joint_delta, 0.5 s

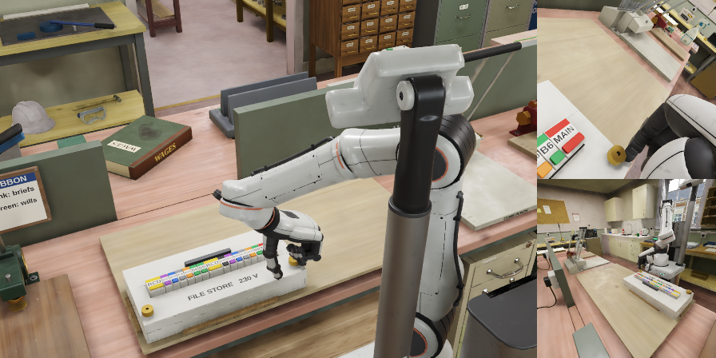R joints -35 -5 130 -61 89 103, 410 81 104, 0 -1 -100, 20 -98 1, 30, tips 21 32 176, 21 105 178, 9 62 106, -14 57 94, -30 56 84. Torso joints 424. Base. Camera -524 566 1009, 77 -36 -53, -44 -90 -3

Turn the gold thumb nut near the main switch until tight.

R463520469506532504496t500500500i501492500m500500499r500499500l500500500 B500500500
